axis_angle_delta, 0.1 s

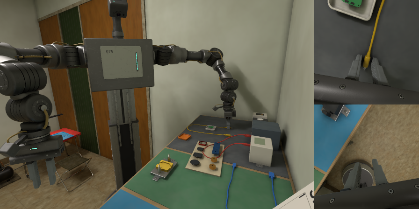R 552 -310 986, 8 0 -100, -5 -100 0, 27. L 247 652 865, 5 5 -100, -70 71 0, 24. Base. Camera 1020 -136 1284, -91 33 -23, 35 94 -4

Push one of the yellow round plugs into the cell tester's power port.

right position: 0.0 0.0 0.0
left position: 0.0 0.0 0.0; gripper: 0.0
base: 0.0 0.0 0.0
